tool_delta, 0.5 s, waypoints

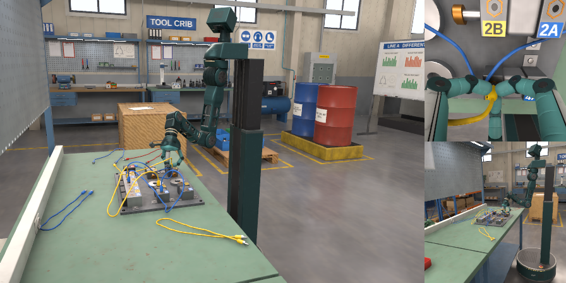R -191 506 1506, 1 100 0, 17 0 99, 8, tips 0 -14 135, 8 5 135, -11 7 136. Base. Camera 1414, 1 24 97, 100 -2 0

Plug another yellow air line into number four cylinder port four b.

R498499503499500500502t500518487i476486475m526485475 B500500500
